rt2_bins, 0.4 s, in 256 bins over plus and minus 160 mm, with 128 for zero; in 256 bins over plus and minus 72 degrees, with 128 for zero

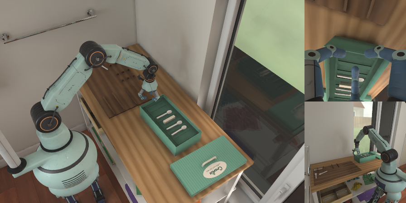R -6 -590 117, -1 1 -100, -24 -97 -1, 44, tips 0 -30 133, 26 15 132, -26 15 133. Base. Camera -956 -32 1274, 58 -35 -73, -52 -85 0

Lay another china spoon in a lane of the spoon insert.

0 188 142 117 128 127 198 176 128 128 128 128 128 128 128 128 128 128 128 128
